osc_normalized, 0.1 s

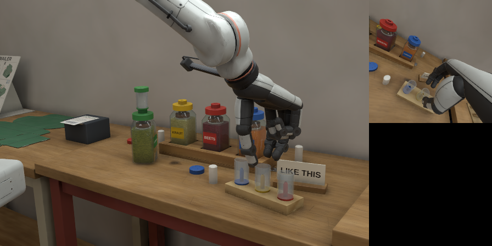R 313 -611 106, 4 -2 -100, 82 -57 4, 40, tips 21 36 176, 34 98 178, 9 97 177, -14 57 94, -30 55 85. Base. Camera -568 -695 393, 93 27 -24, 27 -96 -3

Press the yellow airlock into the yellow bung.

[0.000, 0.000, 0.000, 0.000, 0.000, 0.000, 0.40, 0.000, 0.000, 0.000, 0.000, 0.000, 0.000, 0.000, 0.000, 0.000, 0.000, 0.000, 0.000, 0.000, 0.000, 0.000, 0.000, 0.000, 0.000]
